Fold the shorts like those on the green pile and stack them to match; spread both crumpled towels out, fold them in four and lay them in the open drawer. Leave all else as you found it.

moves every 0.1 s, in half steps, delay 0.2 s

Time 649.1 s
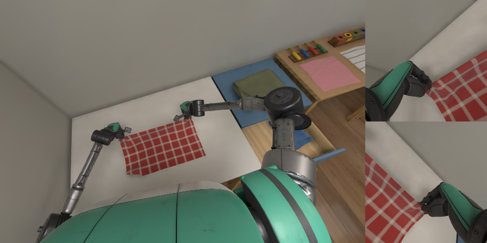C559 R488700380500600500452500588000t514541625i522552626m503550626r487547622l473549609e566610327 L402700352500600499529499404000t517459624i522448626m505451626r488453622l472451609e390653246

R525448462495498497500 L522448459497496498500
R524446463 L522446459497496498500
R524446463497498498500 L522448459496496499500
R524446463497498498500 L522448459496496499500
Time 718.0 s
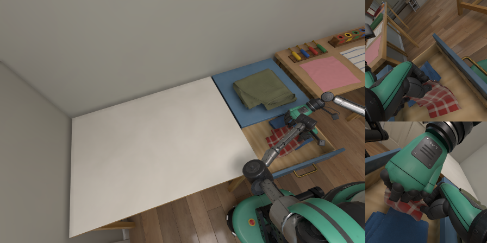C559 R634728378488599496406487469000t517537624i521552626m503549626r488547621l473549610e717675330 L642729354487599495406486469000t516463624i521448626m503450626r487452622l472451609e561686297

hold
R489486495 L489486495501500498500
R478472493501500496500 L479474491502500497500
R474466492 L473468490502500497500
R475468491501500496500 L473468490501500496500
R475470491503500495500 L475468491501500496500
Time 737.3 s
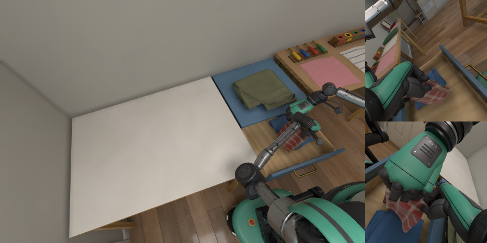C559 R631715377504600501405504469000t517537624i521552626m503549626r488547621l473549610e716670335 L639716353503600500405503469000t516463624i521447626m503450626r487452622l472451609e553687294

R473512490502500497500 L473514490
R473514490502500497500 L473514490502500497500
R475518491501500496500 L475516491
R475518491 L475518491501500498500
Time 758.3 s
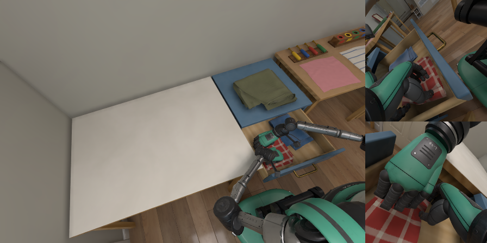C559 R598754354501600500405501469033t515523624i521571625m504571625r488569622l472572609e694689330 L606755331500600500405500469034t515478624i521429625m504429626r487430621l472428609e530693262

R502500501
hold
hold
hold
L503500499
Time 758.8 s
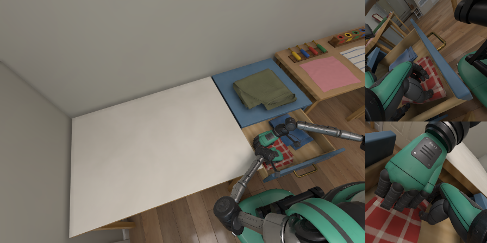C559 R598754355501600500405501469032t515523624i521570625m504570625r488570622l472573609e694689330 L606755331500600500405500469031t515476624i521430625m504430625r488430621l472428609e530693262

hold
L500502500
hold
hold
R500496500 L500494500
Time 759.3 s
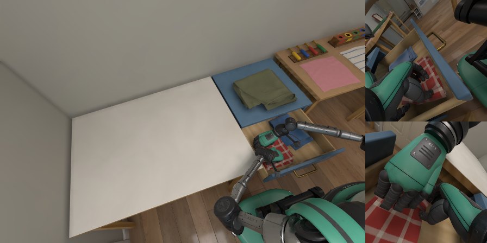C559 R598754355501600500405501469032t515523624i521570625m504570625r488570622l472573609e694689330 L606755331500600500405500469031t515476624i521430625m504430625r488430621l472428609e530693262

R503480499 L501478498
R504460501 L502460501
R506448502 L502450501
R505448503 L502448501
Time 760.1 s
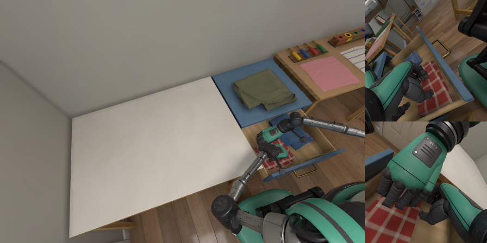C559 R600740355501600500405501469032t515523624i521570625m504570625r488570622l472573609e697686332 L607741331500600500405500469031t515476624i521430625m504430625r488430621l472428609e527690264

R566472520 L482442502
R566470520 L482442502
R565470521 L482442502
R565472521e551468495 L483442503
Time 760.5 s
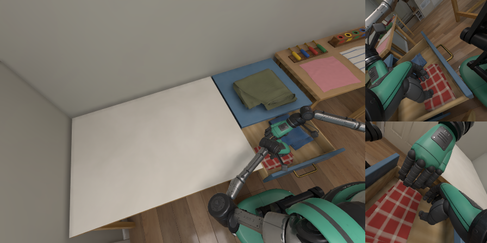C559 R611733358501600500405501469032t515524624i521570625m504570625r488570622l472573609e706681332 L604729332500600500405500468031t515476624i521430625m504430625r488430621l472428609e524687265

R565472521 L483442503e482474512
R566472517 L482444502
R567484496 L481456504
R566500472 L481470504499498502500
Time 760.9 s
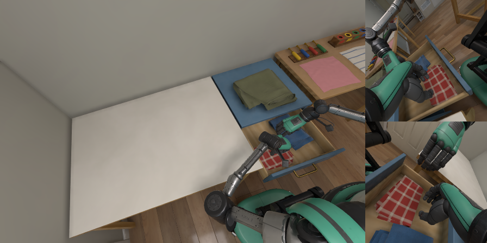C559 R625726363500600500405501469032t515524624i521570625m504570625r488570622l472573609e717675331 L600716333500600500405500468031t515476624i521430625m504430625r488430621l472428609e521682266

R567510460 L480476506
R566508457 L481476504500498500500
R565508459 L480476506500498500500
R567508460 L480476506500496500500
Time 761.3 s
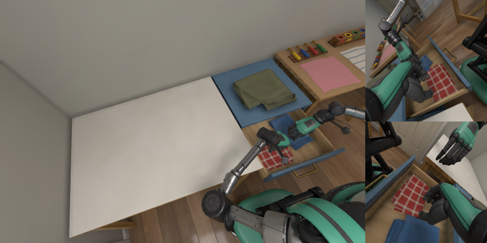C559 R639726357501600501405501469032t515524624i521570625m504570625r488570622l472573609e729669324 L596710333500600500405499467031t515476624i521430625m504430625r488430621l472428609e518678267

R567508460 L478478505
R561508461 L481478504
R538504475 L489486502
hold
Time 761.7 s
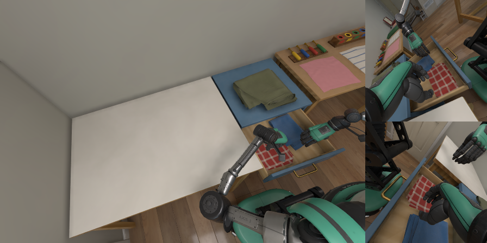C559 R653728348501600501405501468032t515524624i521570625m504570625r488570622l472573609e740658315 L591705335500600500406500465031t515476624i521430625m504430625r488430621l472428609e516676266

L499500502
R499500502
hold
hold
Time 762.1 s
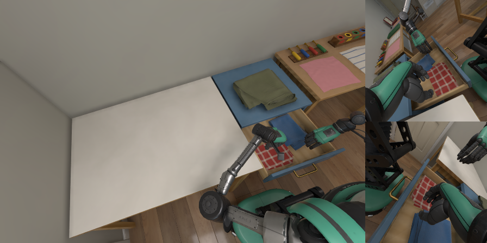C559 R656728346501600500405501468032t515523624i521570625m504570625r488570622l472573609e743652313 L590704335500600500406500465031t515476624i521430625m504430625r488430621l472428609e516675266

hold
L501500498
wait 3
R503524495
R505548489
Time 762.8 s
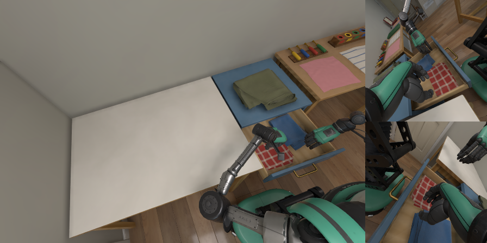C559 R656728346501600500405501468032t515523624i521570625m504570625r488570622l472573609e743653313 L591704335500600500406500466031t515476624i521430625m504430625r488430621l472428609e516675266

R504558486
R503556488
R503556488
R506552487
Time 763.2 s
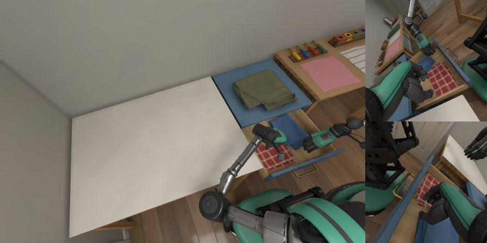C559 R657738344501600500405501468032t515524624i521570625m504570625r488570622l472573609e742656313 L591704335500600500406500465031t515476624i521430625m504430625r488430621l472428609e516675266

R505534484
R507514478
R506502480
R505500484
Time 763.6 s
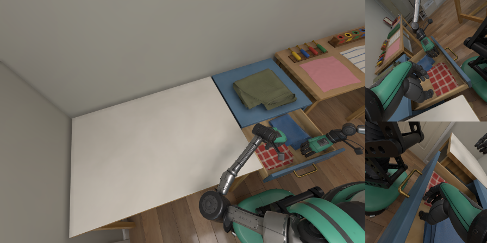C559 R658747341501600500405501468032t515524624i521570625m504570625r488570622l472573609e741660312 L590704335500600500406500465031t515476624i521430625m504430625r488430621l472428609e516675266

R503500488
R505500489
R505500484
R507498483i501500500
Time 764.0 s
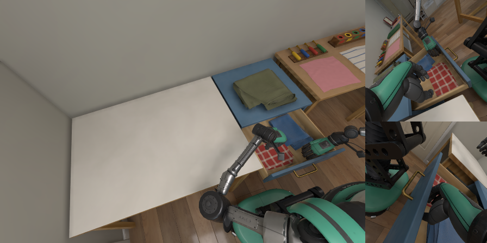C559 R659748338501600501405501469031t515524624i520570625m504570625r488570622l472573609e742658311 L590704335500600500406500465031t515476624i521430625m504430625r488430621l472428609e516675266

R507498483 L501498498
R505500484i502500501
R505500484
R505500484
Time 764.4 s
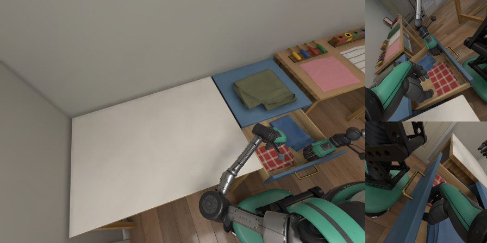C559 R660747336501600501405501469032t515523624i520570625m504570625r488570622l472573609e743656310 L591704335500600500406500465031t515476624i521430625m504430625r488430621l472428609e516675266

R505500482i501499500
R505500482
R507500483
R505500484
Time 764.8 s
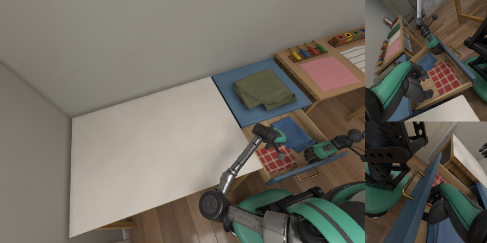C559 R661747333501600501405501469031t515523624i521570626m504570625r488570622l472573609e744655310 L591704335500600500406500465031t515476624i521430625m504430625r488430621l472428609e516675266

R505500489i501499499
hold
hold
hold
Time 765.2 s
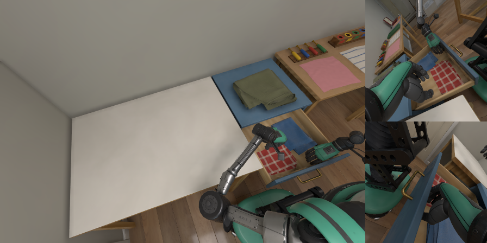C559 R661748331501600501405501469031t515523624i521570625m504570625r488570622l472573609e745653309 L591704335500600500406500465031t515476624i521430625m504430625r488430621l472428609e516675266

R496488509
R491474521
R490446527
R492420523i499501500
R495408523
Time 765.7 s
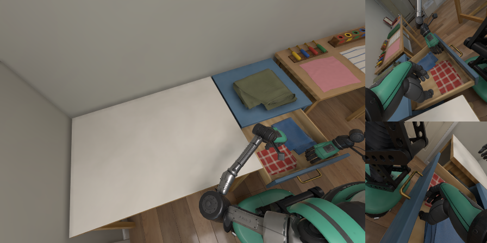C559 R661745333501600500405501469031t515523624i522569625m504570625r488570622l472573609e744653310 L591704335500600500406500466031t515476624i521430625m504430625r488430621l472428609e516675266

R494412520
R495446511
R498480503
hold
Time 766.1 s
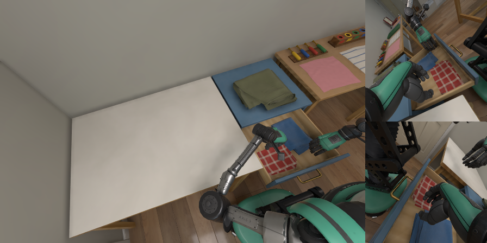C559 R659727338501600501405501468031t515523624i521570625m504570625r488570622l472573609e746644309 L591704335500600500406500466031t515476624i521430625m504430625r488430621l472428609e516675266

hold
R497484512t500497500i500503500m500504500r500504500l500503500 Lt500503500i500497500m500497500r500497500l500497500
R492468523t500491500i500509500m500509500r500509500l500509500 Lt500509500i500492500m500492500r500491500l500491500
R490460529t500486500i500514500m500514500r500513500l501512500 Lt500514500i500487500m500487500r500487500l500488500
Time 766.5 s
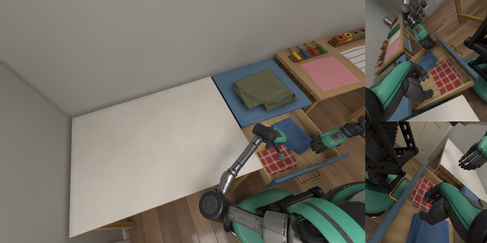C559 R659725338501600500405501468032t515523624i521570625m504570625r488570622l472573609e746643309 L591704335500600500406500465031t515476624i521430625m504430625r488430621l472428609e516675266

R490462529t500483500i500517500m500516500r500515500l501515499 Lt500517500i500484500m500484500r500485500l501487500
R489460531t500482500i500517500m500517500r500517500l500515497 Lt500517500i500483500m500483500r500483500l501488499
R489460528t500482500i500517500m500517500r500516499l500514495 Lt500518500i500482500m500483500r500483500l500488497
R489460528t500483499i500513500m500517500r500514500l499513494 Lt500517498i500484499m500483500r500486500l500488495
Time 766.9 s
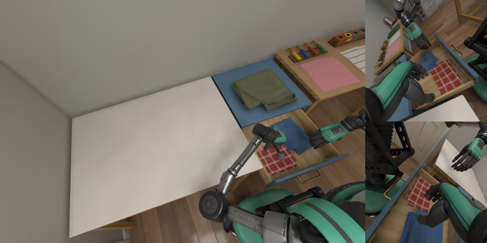C559 R657717344501600500405501468059t515510624i521584625m504584625r488584622l473586609e745645311 L591704335500600500406500465058t515490625i521417626m504417625r487416621l472415609e516675266

R490460529r500509500 Li500490498l499489494
R490462529i500504499r500507500 Lr500493500
R491464525
R495476516
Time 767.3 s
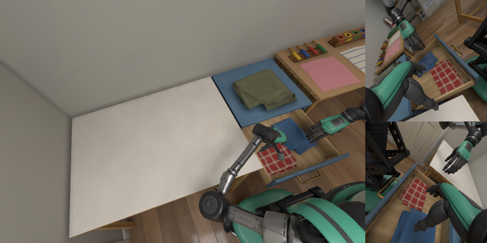C559 R655708350501600500405501468096t515490623i521603625m504605626r488603622l472603603e744648313 L591704335500600500406500465096t515510623i521395625m504395625r487398622l473400605e516675266

R498492506
Ri500502499
hold
hold
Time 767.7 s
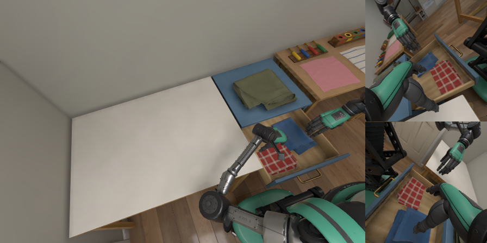C559 R654703354501600500405501468096t515488623i521604625m504606626r488606622l472604602e742650315 L591704335500600500406500465096t515512623i521399626m504394625r487393622l473399604e516675266

R500496500 L500498500
R500488500e501488498 L500488500e504494498
R500474500e501480496 L500472500e508480496
R501460498e498474492 L500458500e512466493
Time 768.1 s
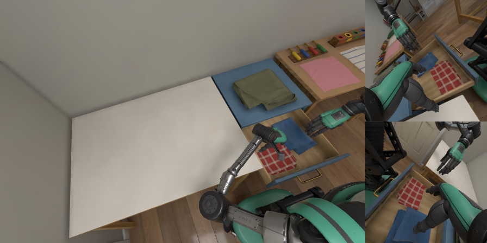C559 R654703354501600500405501468096t515488623i521602626m504606626r488606622l472604602e742650315 L591704335500600500406500465096t515512623i521399626m504394625r487393622l473399604e516675266

R499450497502500501500e498470492 L502452497e512458493
R498442499e497468493 L501444498e511454495
R500446500e496470495 L500446500e508456496
R500456500e496472495 L500454500e506458494
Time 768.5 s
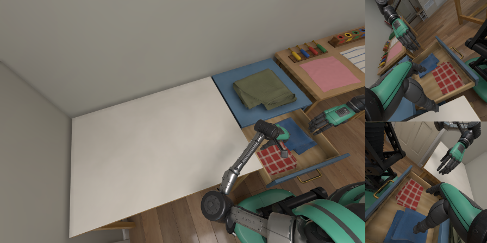C559 R654695354500600501405501468096t515488623i521601626m504606626r488606622l472604602e742645314 L591695335500600500406500465096t515512623i521399626m504394625r487393622l473399604e518669265

R500462500e496474495 L500462500e506460494
R500462500e495472497 L500460500e506460494
R500460500e495472497 L500460500e506460494
R500462500e495472497 L500462500e507462493
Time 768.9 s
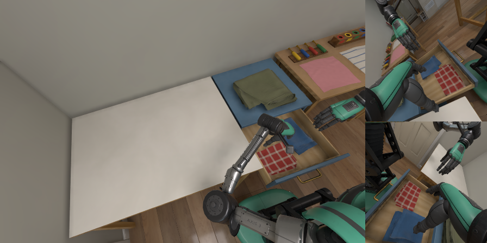C559 R654685354500600501405501468096t515488623i521601626m504606626r488606622l472604602e741639313 L591685335500600500406500466096t515512623i521399626m504394625r487393622l473399604e519659265

R500460500e495470497 L500460500e506462494
R500460500e495470497 L500460500e506462494
R498462499498500499500e495472497 L500462500e506462494
R498466499e493474496 L500466500e507462493
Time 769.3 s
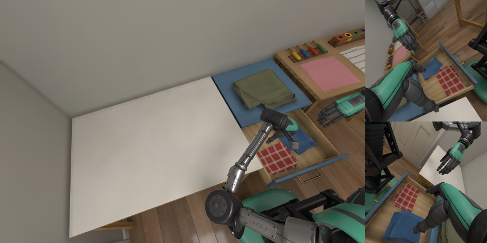C559 R654676354500600501405501468096t515488623i521601626m504606626r488606622l472604602e740632312 L591676335500600500406500465096t515512623i521399626m504394625r487393622l473399604e521651264

R500474500e494478494 L500476500e507468493
Re496492495 L500488500500498500500e506484494
hold
hold
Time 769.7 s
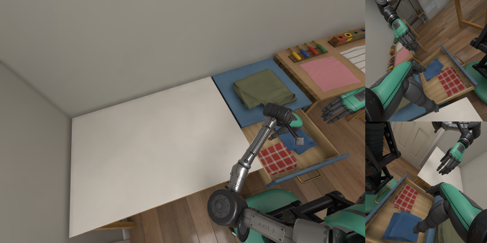C559 R654669354501600500405501468096t515488623i521601626m504606626r488606622l472604602e739627311 L591669335500600500406500466096t515512623i521399626m504394625r487393622l473399604e522643262

hold
hold
hold
hold
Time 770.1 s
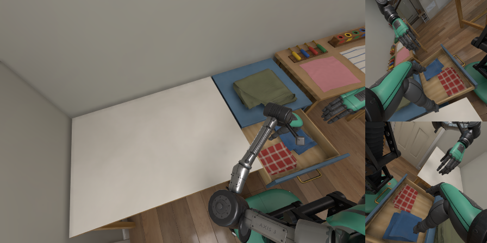C559 R654669354501600500405501468096t515488623i521601626m504606626r488606622l472604602e739627311 L591669335500600500406500465096t515512623i521399626m504394625r487393622l473399604e523643262

hold
hold
hold
hold
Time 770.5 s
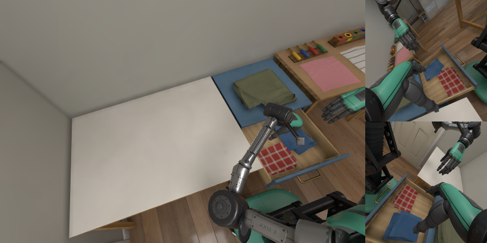C559 R654669354501600500405501468096t515488623i521602626m504606626r488606622l472604602e739627311 L591669335500600500406500465096t515512623i521399626m504394625r487393622l473399604e523643262

R500498500
hold
hold
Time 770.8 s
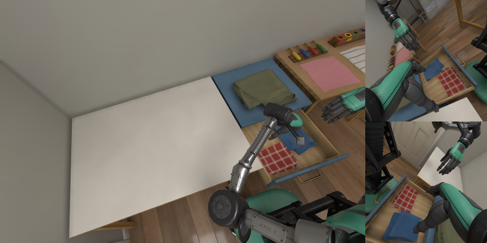C559 R654669354501600500405501468096t515488623i521602626m504606626r488606622l472604602e739627311 L591669335500600500406500465096t515512623i521399626m504394625r487393622l473399604e523643262

hold
hold
hold
hold
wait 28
done
